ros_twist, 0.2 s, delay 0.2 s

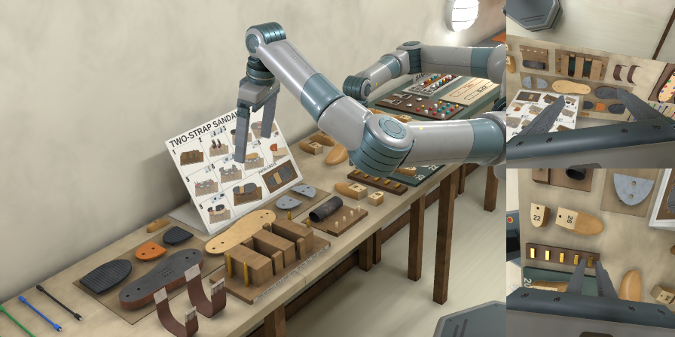R 559 -77 42, 0 0 -100, 96 -29 0, 24. L 623 501 365, 20 0 -98, 0 100 0, 128. Base. Camera -21 1701 1001, 42 -78 -46, -89 -44 -8

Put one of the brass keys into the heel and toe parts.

right_twist: {linear: {x: 0.000, y: -0.002, z: -0.066}, angular: {x: 0.00, y: 0.00, z: -0.02}}
right_gripper: {position: 0.024}
left_twist: {linear: {x: 0.000, y: 0.000, z: 0.000}, angular: {x: 0.00, y: 0.00, z: 0.00}}
left_gripper: {position: 0.128}
cmd_vel: {linear: {x: 0.000, y: 0.000}, angular: {z: 0.00}}
